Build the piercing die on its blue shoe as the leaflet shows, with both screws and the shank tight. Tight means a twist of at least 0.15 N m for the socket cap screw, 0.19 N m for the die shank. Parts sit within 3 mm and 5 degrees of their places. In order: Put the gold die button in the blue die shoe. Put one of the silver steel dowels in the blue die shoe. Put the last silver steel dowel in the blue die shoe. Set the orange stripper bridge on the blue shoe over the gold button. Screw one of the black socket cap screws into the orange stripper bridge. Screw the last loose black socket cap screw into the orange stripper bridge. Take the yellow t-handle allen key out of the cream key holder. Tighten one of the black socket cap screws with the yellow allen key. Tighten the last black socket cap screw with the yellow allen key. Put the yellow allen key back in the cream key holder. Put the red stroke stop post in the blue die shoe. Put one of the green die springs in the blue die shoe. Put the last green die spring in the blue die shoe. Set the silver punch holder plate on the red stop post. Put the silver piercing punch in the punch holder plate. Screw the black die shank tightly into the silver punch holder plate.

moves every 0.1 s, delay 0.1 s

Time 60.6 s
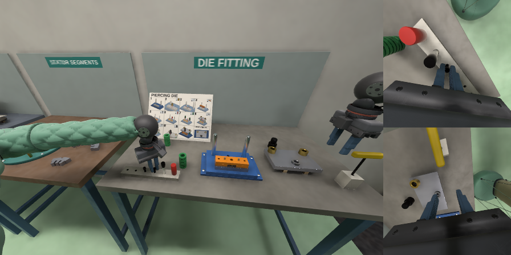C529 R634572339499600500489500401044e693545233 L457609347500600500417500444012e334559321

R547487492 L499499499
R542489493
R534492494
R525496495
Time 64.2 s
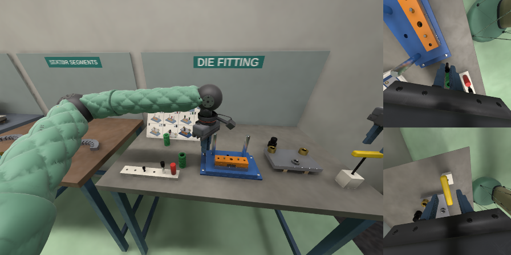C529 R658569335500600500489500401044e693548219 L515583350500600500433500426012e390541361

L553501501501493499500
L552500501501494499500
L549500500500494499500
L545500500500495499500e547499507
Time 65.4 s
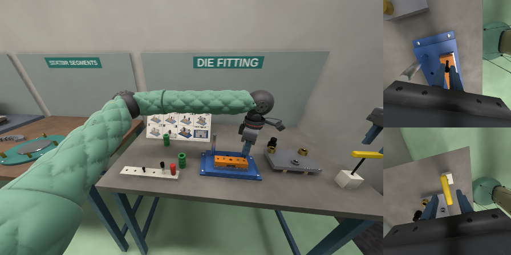C529 R657569335500600500489500401044e693548219 L555588351501600500446500416012e430541370

hold
hold
hold
L498500499500499500500
L498501499500497500500
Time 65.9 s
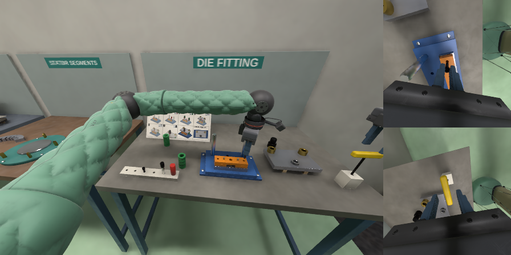C529 R657569335500600500489500401044e693548219 L555588351501600500447500415012e430541370

L499503499500495499500
L499505499501494499500
L499506499501495499500
L499505499500496499500
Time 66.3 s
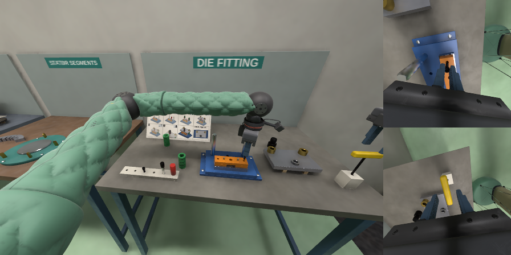C529 R657569335500600500489500401044e693548219 L555590351501600500452501412012e430542370

L499505499
L499504499
L499502499
hold
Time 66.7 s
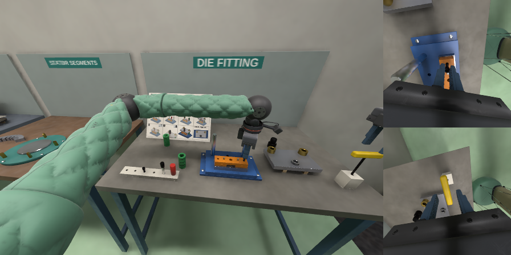C529 R657569335500600500489500401044e693548219 L555593351502600500455501411012e430544370

hold
hold
L499502499
L499506499
L499508499
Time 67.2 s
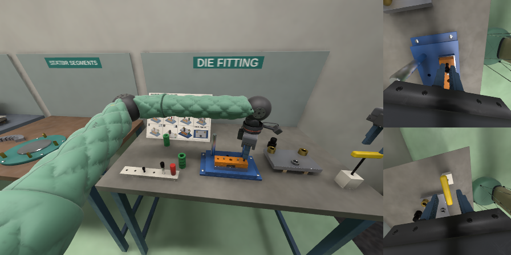C529 R657569335500600500489500401044e693548219 L555593351502600500455501411012e430544370

L499509499
L499507499
L499503499
L498501499
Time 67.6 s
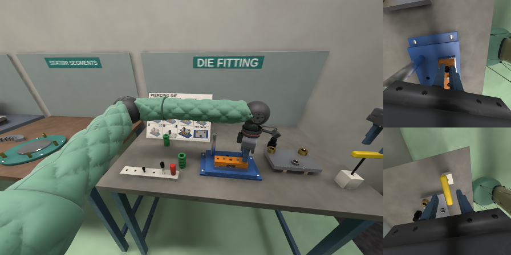C529 R657569335500600500489500401044e693548219 L555597351502600500455501411012e430546370

hold
hold
L498501499501523500500
L498501499501546500500e505506500
L498501499501556501500
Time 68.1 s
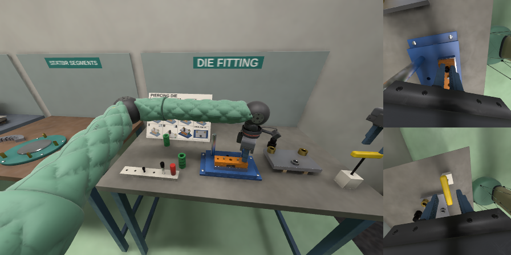C529 R657569335500600500489500401044e693548219 L555597351502600501445502417012e429547370

L499501499501558501500
L499501500502557500500e504508501
L499501500501558500500
L499501500501557500500
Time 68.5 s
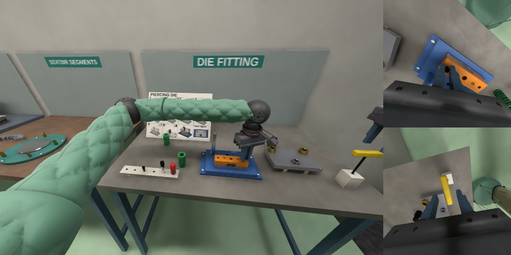C529 R657568335500600500489500401044e693548219 L555597351502600500401502485012e430548370

L500501500501558500500e503508501
L500501500502558500500
L500501500502558500500
L501500499501556499500
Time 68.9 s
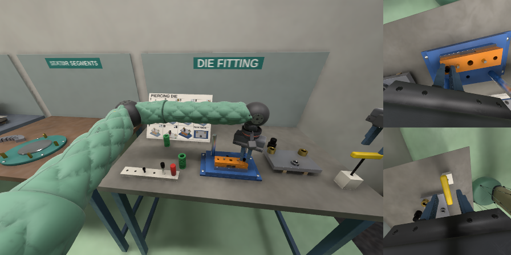C529 R657570336500600500489500401044e693548219 L555599351502600500422501563012e430551371

L501500499501557500500e503506500
Re500503505 L501500499501558499500
L501500499501558499500
L501500498501559499500
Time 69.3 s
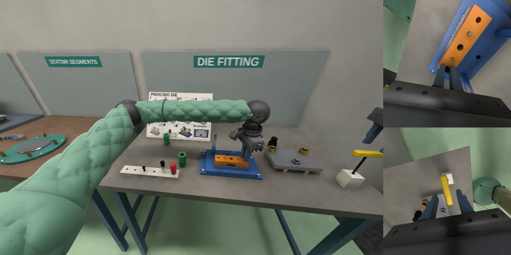C529 R657568335500600500489500401044e693548219 L555596351502600500493500600012e430550371

L501500498502557499500
L501500498502558499500
L501500498501558500500e505504500
Re500500505 L501500497501557500500
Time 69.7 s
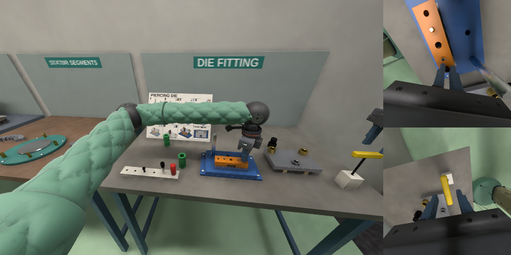C529 R657569335500600500489500401044e693548219 L555598351502600501570498572012e430554371

L500500497501558500500
L500500497501558500500
L500500497500557500500
L500500497500557500500
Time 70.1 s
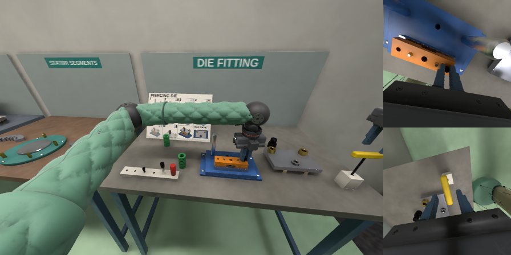C529 R657570335500600500489500401044e693549219 L555598352501600501600499497012e430553370

L500500497501558500500
L499500497501558500500e503507501
L499500497501558500500
L499500497500558500500
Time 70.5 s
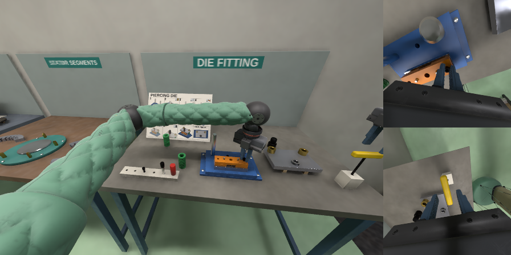C529 R657570335500600500489500401044e693549219 L555598351502600501557500418012e430556370

L499499498500553500500e504505501
L499499498500533500500
L499499498500514500500
hold
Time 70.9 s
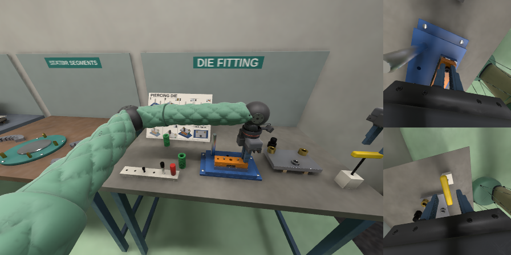C529 R657569335500600500489500401044e693549219 L555598351502600500499500400012e430556371

hold
L498499498500500500515
L498499498500500500504
hold
hold
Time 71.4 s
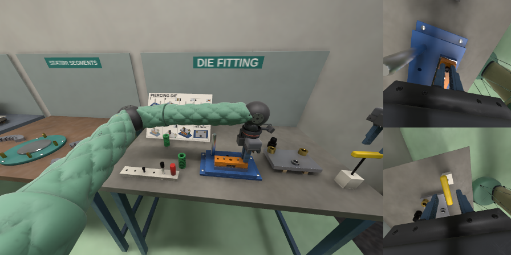C529 R657569335500600500489500401044e692549219 L555598351502600500498500400012e430556371

L499499499500496500500
L499499500500477500500
L499499500499456500500
L499498499499446499500e502499500
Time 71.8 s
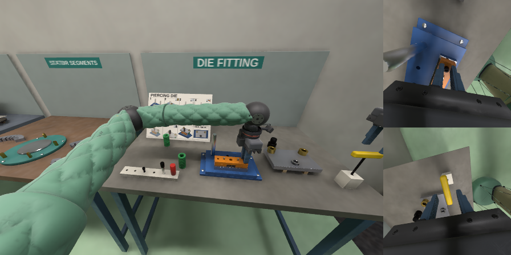C529 R657569335500600500489500401044e693549219 L555598351502600500512500401016e431556371

L499498499499443499500
L499498499499443500500
L499499499499443500500e505499500
Re500500504 L499499499499444500500
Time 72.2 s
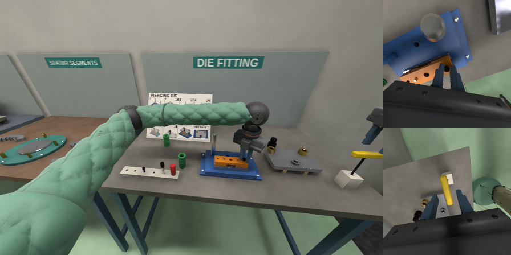C529 R657569335500600500489500401044e693549219 L555598351502600500581498441016e430556371

L499499499499443500500
L499497499499443499500
L498499499499444499500
L498498500498443500500
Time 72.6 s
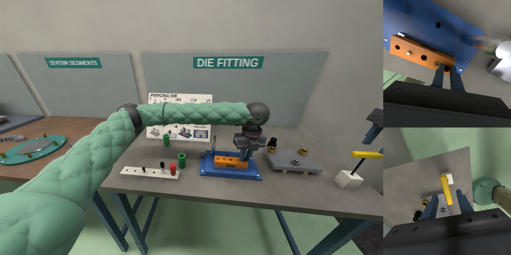C529 R657569335500600500489500401044e693549219 L555598351502600501598498519016e430554371

L499499499498443500500e505498500
L499499499499443500500
L499498499499443500500
L499498499499444499500
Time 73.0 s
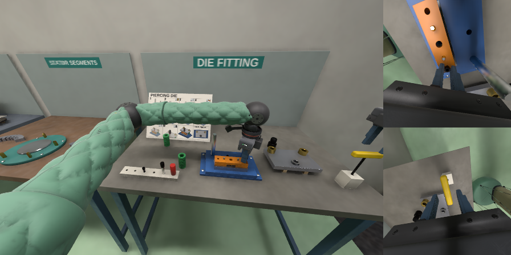C529 R657569335500600500489500401044e693548219 L555598351502600500552499586016e430553371

L499499499499443499500e503499500
L499499499499442500500
L499498499499443500500
L499499499499444500500e504498500
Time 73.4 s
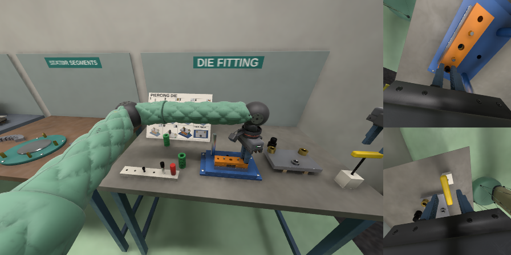C529 R657569335500600500489500401044e693548219 L555598351502600500471500596016e430552371

L498499500499443499500
L498498500499443499500
L499498499499443499500e504498500
L499498499498444500500
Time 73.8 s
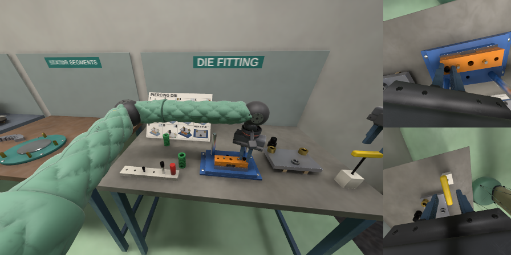C529 R657569335500600500489500401044e693548219 L555597351502600501410502543016e429550370

L499498499498443499500
L499499499499443499500
L499499499499444500500e504495500
L499498499499443500500
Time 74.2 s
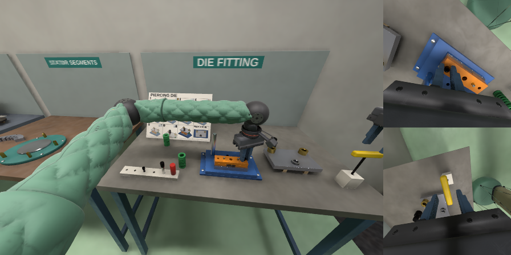C529 R657569335500600500489500401044e693548219 L555598351502600500407502463016e429549370

L499498499499447500500
L498499499499466500500
hold
hold
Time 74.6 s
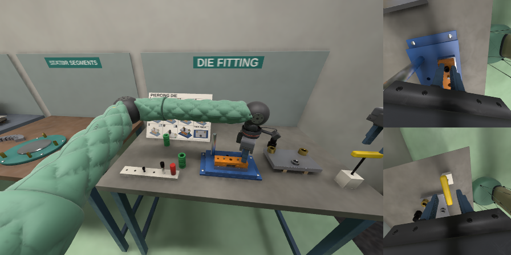C529 R657569335500600500489500401044e693548219 L555598351502600500453501412016e429546370

L499499499501500499484
hold
L499498499500500500500
hold
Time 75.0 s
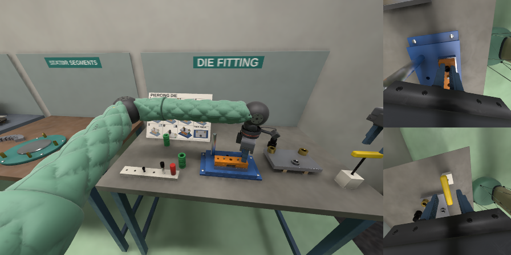C529 R657569335500600500489500401044e693548219 L555598351502600501455502411012e429546370

L499498498500504500500
L499498499500523500500
L499498499501544500500e503507501
L499499498501555500500
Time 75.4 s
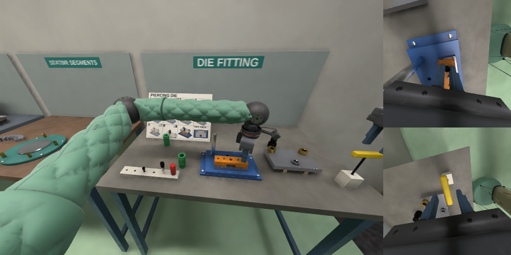C529 R657569335500600500489500401044e693548219 L555598351502600500443501418012e429547370

L499499498501556500500e504504500
Re500502504 L499499498501557500500
L499499498502556500500
L499499498502557500500
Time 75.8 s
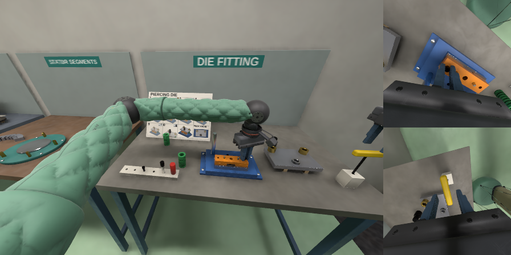C529 R657569335500600500489500401044e692548219 L555597351502600500400502495012e429548370

L498499498501558500500
L498499498501556501500
L498499498501556501500
L498499498501556500500e505505500
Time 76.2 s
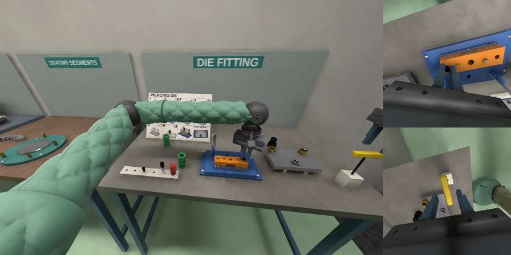C529 R657569335500600500489500401044e692548219 L555598351502600501429501570012e429551370

L498499498501558500500
L498499499501557501500
L498499499501556501500e504506501
L498499499502557500500
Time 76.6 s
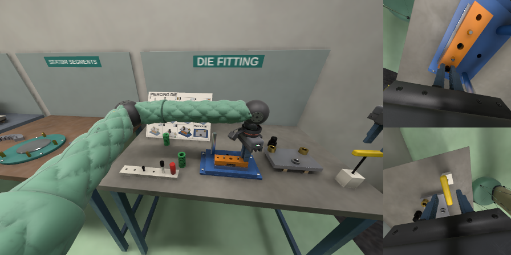C529 R657568335500600500489500401044e692548219 L555597351502600500495500600012e429551370

L498499499502557500500
L498499499502557500500
Re499500505 L498499499502557501500e505503500
L498499499502557501500
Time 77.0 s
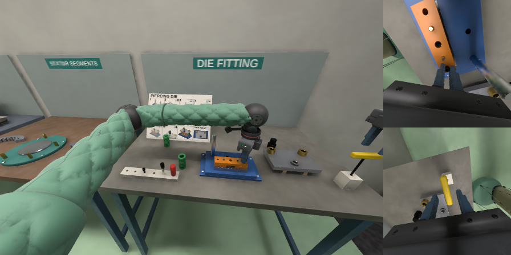C529 R657570335500600500489500401044e692549219 L555599351503600500570498571012e429556371

L498499499502557500500
L498499499501557500500e505503500
L498499499501557500500
L498499499502557500500
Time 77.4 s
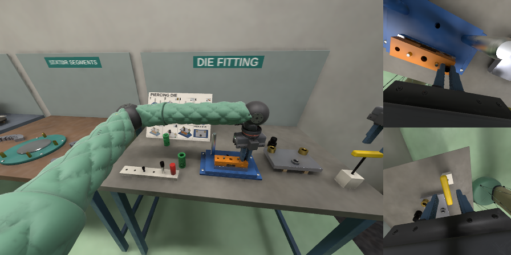C529 R657569335500600500489500401044e692547219 L555597351502600500599498486012e430554371

L498499499502558500500
L499499499501556500500e504504501
Re501503504 L499499499501557501500
L499499499502557500500
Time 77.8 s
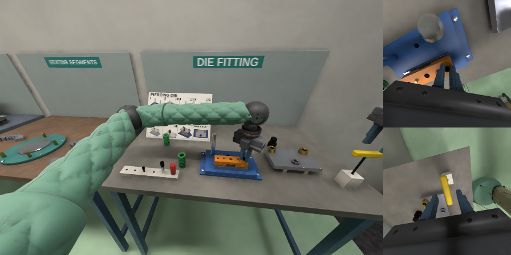C529 R657569335500600500489500401044e692548219 L555599351502600500556499417012e430556371

L499499499501553500500
L499499499501533500500
L499499499501512500500
hold
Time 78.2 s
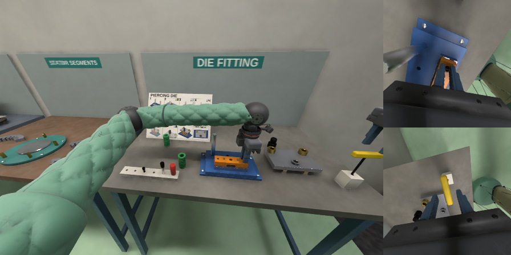C529 R657569335500600500489500401044e693548219 L555598351502600500498500400012e430557371

hold
L499498499500500500514
L499498499500500500504
hold
hold
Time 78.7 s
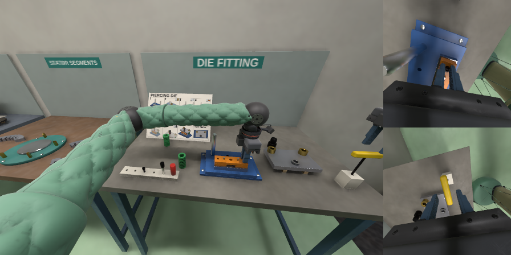C529 R657569335500600500489500401044e693548219 L555598351502600500498500400016e430557371

L499499499500496500500
L499499499500477500500e503500501
L499499499499456500500
L499498499499445499500e502500500
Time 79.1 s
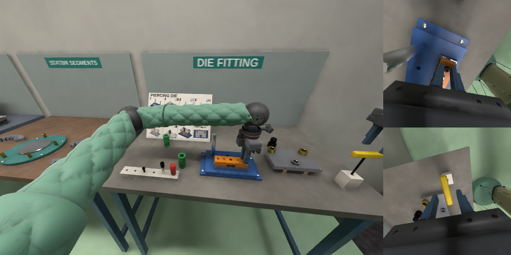C529 R657569335500600500489500401044e693548219 L555598351502600500511500401016e430557371

L499498499499443499500
L498498499499443500500e504498500
L498499499498444500500
L499499499499443500500
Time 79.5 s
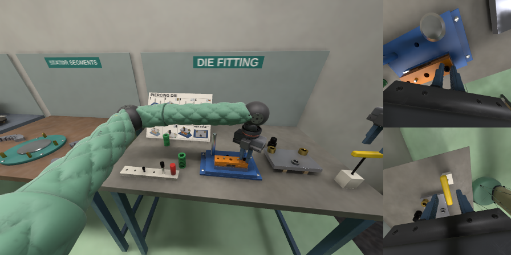C529 R657569335500600500489500401044e693548219 L555598351502600500580499440016e430555371

L499499499499443500500e504499500
Re500499504 L499498499499444500500
L499498500499442499500
L499497499499444499500
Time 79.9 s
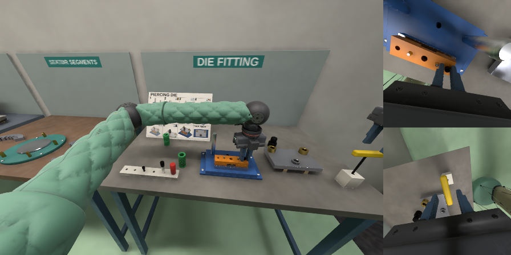C529 R657569335500600500489500401044e693548219 L555598351502600500598498519016e430553371

L499500499499445500500
L499498499499444500500
R499498499 L499498499499444499500e503499500
L499498499499444499500
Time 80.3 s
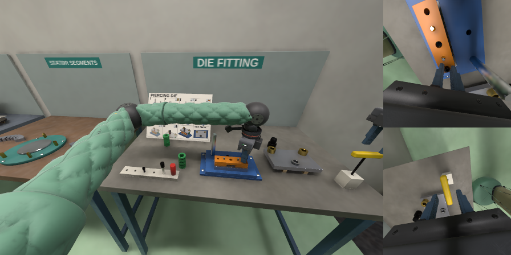C529 R657569335500600500489500401044e693548219 L555598351502600500542499591016e429553371

L499498499498444500500
L499499499498442500500e505498500
L499499499499443500500
L499498499499443499500
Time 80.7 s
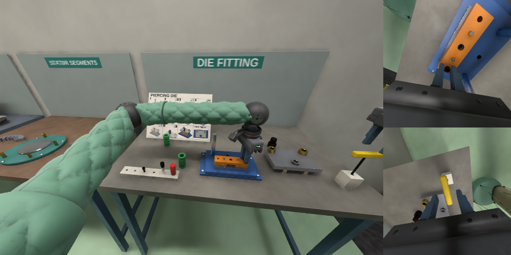C529 R657569335500600500489500401044e693548219 L555598351502600500462501592016e430551370

L499498499499444499500
L498498500499444500500e504497500
L499499499499444500500
L499498499499442499500
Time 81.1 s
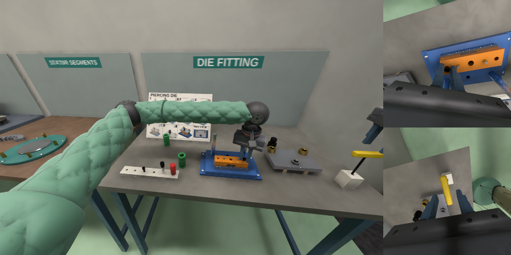C529 R657569335500600500489500401044e693548219 L555598351502600500410502544016e429550370

L499498499499444499500e503498500
L499498500499444499500
L499498499499444500500
L498499499498444500500e504498500
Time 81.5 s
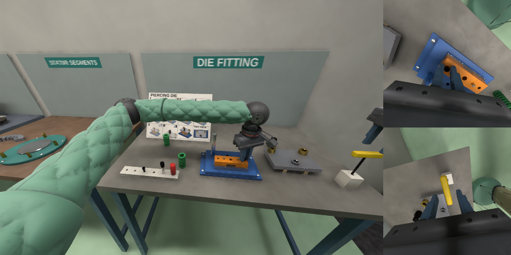C529 R657569335500600500489500401044e693548219 L555598351502600501412502453016e429548370

L499499499499448499500
L499499499499466499500
L499498499500488500500
L499498499500498500500
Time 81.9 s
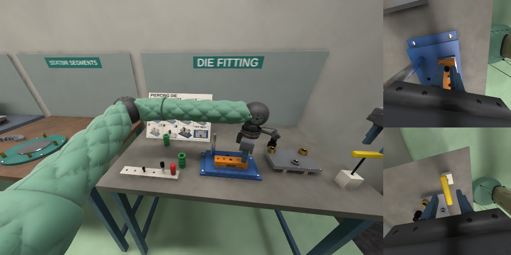C529 R657569335500600500489500401044e693548219 L555598351502600500454501411016e429547370

L499498499500500500484
hold
hold
hold
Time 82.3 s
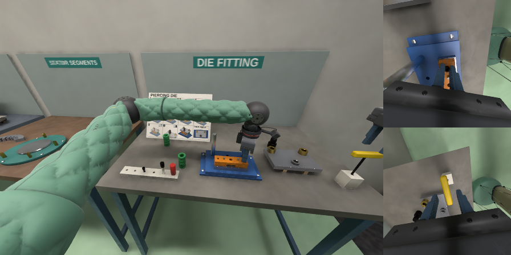C529 R657569335500600500489500401044e693548219 L555598351502600500455501411012e429546370

L499499499500504500500
L499499499501523500500
L499499499501544500500
L499499499501554500500e502507501
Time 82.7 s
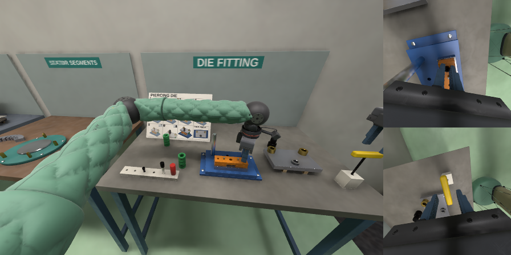C529 R657569335500600500489500401044e693548219 L555598351502600500443501418012e429547370

L499499499501556500500
L499499499502556500500
L499499499502557500500
L499499499501557500500e504504500
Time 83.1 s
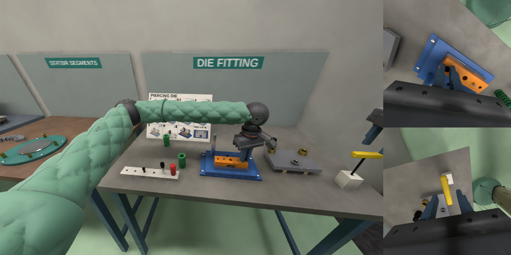C529 R657570335500600500489500401044e693548219 L555598351502600501400502496012e429550370

Re500501505 L499499499501557500500
L498499499501556500500
L498499499502556500500
L498499499502557500500
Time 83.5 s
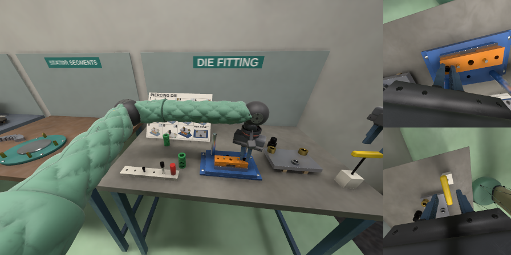C529 R657569335500600500489500401044e693548219 L555598351502600500422502563012e429550370

L499499499502557501500
L499499499501556501500
L499499499501556500500e505503500
Re500500504 L498499499502557500500
